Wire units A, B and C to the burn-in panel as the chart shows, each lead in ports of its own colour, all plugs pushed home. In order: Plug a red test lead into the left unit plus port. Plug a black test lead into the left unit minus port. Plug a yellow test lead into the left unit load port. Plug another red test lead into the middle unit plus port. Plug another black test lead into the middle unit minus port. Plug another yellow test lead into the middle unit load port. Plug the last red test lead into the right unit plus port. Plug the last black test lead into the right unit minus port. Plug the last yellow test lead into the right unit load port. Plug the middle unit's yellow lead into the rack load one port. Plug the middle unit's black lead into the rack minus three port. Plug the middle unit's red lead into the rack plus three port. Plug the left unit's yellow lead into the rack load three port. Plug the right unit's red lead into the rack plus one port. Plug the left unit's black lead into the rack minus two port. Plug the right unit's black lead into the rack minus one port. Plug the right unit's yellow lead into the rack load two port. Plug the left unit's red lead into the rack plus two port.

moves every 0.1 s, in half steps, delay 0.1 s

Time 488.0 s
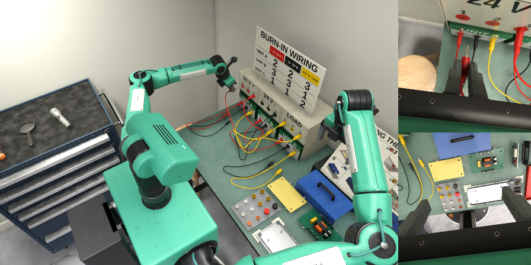C548 R597700397500600500549500413110e588684313 L526756553536591521551500414011e423701501

L518520508
hold
hold
hold
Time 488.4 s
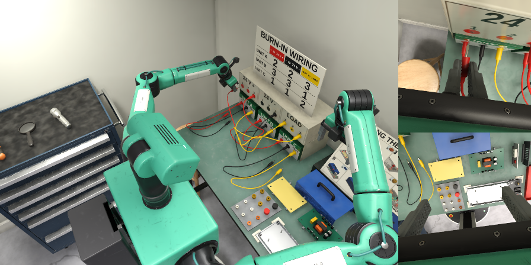C548 R597701397500600500549500413110e588684313 L529760556536591521551500414011e426702502

hold
hold
L501496496
L501496496
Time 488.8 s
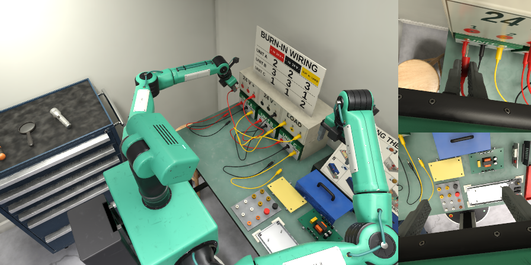C548 R597700397500600500549500413110e588684313 L529760556536591521551500414011e426702502

L501496496
hold
hold
L511496504
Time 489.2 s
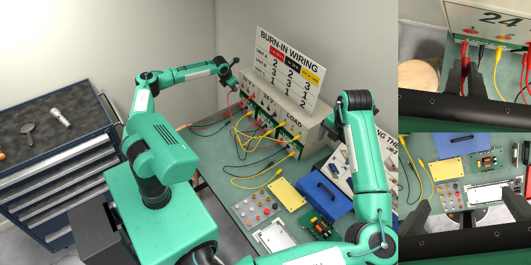C548 R597700397500600500549500413110e588684313 L529760555536591521551500414011e426702502

L520496508
L523498509
L518498508
L516496509
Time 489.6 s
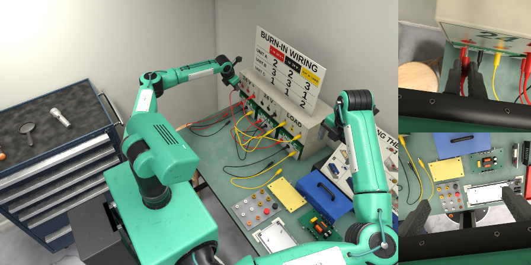C548 R597701397500600500549500413110e588684313 L533760558535591521551500414011e432703502

L518494508
L523496511
L525496513
L518496508
